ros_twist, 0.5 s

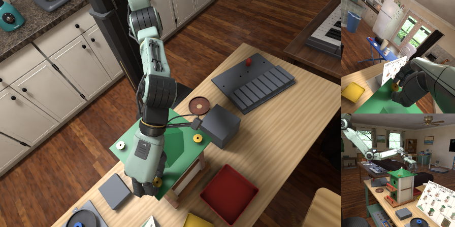R 576 -545 346, 3 -16 -99, 18 -97 16, 24, tips 19 34 149, 31 77 151, 8 78 150, -14 52 67. Base. Camera 770 -559 915, -43 31 -85, 78 60 -18

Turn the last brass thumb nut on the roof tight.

twist: {linear: {x: -0.007, y: -0.001, z: 0.002}, angular: {x: -0.16, y: -0.03, z: 0.00}}
gripper: {position: 0.037}
thumb: {thumb_x: 0.002, thumb_y: -0.009, thumb_z: 0.000}
index: {index_x: -0.001, index_y: 0.014, index_z: 0.000}
middle: {middle_x: 0.000, middle_y: 0.008, middle_z: 0.000}
ring: {ring_x: 0.001, ring_y: -0.007, ring_z: 0.022}
cmd_vel: {linear: {x: 0.000, y: 0.000}, angular: {z: 0.000}}
